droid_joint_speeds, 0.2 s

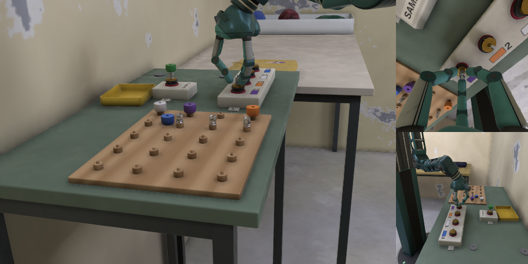R joints 22 0 103 31 -77 129, 419 -80 64, 0 0 -100, -88 -48 0, 19, tips 0 -18 152, 15 9 152, -15 9 152. Torso joints 828. Base. Camera -68 785 292, 54 -77 -34, -83 -56 -4

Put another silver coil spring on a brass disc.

[0.00, 0.01, 0.07, -0.01, -0.06, 0.04, 0.87, 0.000, 0.000, 0.000, 0.000, 0.000, 0.000, 0.000, 0.000, 0.000, 0.000, 0.000, 0.000, 0.00]
